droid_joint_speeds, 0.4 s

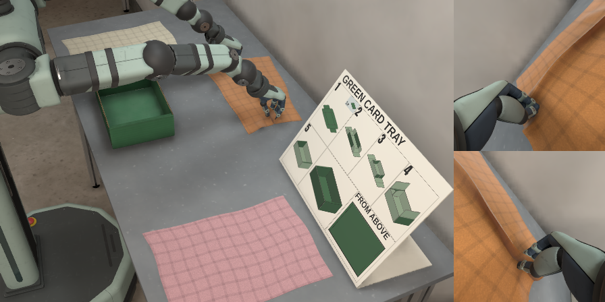R joints 95 2 40 42 29 -8 -34, 718 -114 13, 3 0 -100, 100 8 3, 0, tips 13 29 105, 18 39 104, 5 38 106, -11 38 102. L joints 108 -4 7 63 11 -6 4, 690 154 13, 3 0 -100, -100 -8 -3, 0, tips 12 -38 103, 18 -41 105, 3 -37 105, -11 -40 102. Torso joints 679. Base. Camera 187 -1219 982, 25 69 -68, 95 -32 2

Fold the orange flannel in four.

[0.00, 0.00, 0.00, 0.01, 0.00, 0.01, 0.00, 1.00, 0.000, 0.000, 0.000, 0.000, 0.000, 0.000, 0.000, 0.000, 0.000, 0.000, 0.000, 0.000, 0.15, 0.00, 0.01, 0.05, 0.01, -0.14, -0.01, 0.14, -0.004, 0.125, 0.017, 0.002, -0.114, 0.007, 0.001, -0.099, 0.005, 0.005, -0.080, -0.005, 0.000, 0.000, 0.000, 0.000]
